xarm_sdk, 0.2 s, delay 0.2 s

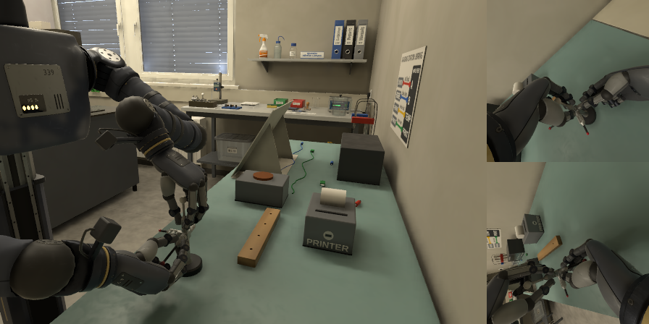R 532 -45 929, -15 99 0, 70 11 -71, 4, tips 14 36 124, 24 54 125, 5 56 124, -10 43 56, -22 42 51. L 525 -12 962, 1 1 -100, -100 -10 -1, 7, tips 14 -34 125, 24 -56 126, 6 -56 126, -10 -41 66, -22 -39 59. Camera 853 -439 1244, -41 86 -29, 90 44 2
right.set_servo_cartesian([531.7, -45.4, 928.9, -89.9, -45.1, 8.7])
right.set_gripper_position(31)
right.move_thumb(14.2, 36.4, 124.0)
right.move_index(23.8, 54.2, 125.1)
right.move_middle(5.4, 55.6, 123.8)
right.move_ring(-9.7, 43.3, 55.5)
right.move_little(-22.0, 41.5, 50.8)
left.set_servo_cartesian([525.1, -12.1, 962.2, -179.5, 0.5, -84.3])
left.set_gripper_position(61)
left.move_thumb(14.2, -34.2, 124.6)
left.move_index(24.4, -56.5, 125.8)
left.move_middle(6.3, -55.7, 125.5)
left.move_ring(-10.3, -40.5, 66.2)
left.move_little(-21.7, -38.9, 59.2)

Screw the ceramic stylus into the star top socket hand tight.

right.set_servo_cartesian([531.9, -45.9, 926.5, -90.3, -45.0, 8.9])
right.set_gripper_position(0)
right.move_thumb(14.9, 49.9, 119.2)
right.move_index(23.0, 49.7, 123.6)
right.move_middle(5.3, 50.7, 121.2)
right.move_ring(-9.8, 43.5, 55.4)
right.move_little(-21.7, 41.5, 50.9)
left.set_servo_cartesian([526.5, -11.2, 960.9, -180.2, 1.1, -114.8])
left.set_gripper_position(0)
left.move_thumb(16.2, -50.9, 119.6)
left.move_index(22.4, -49.9, 123.1)
left.move_middle(6.3, -49.7, 122.5)
left.move_ring(-10.3, -40.5, 62.7)
left.move_little(-20.7, -38.9, 56.3)
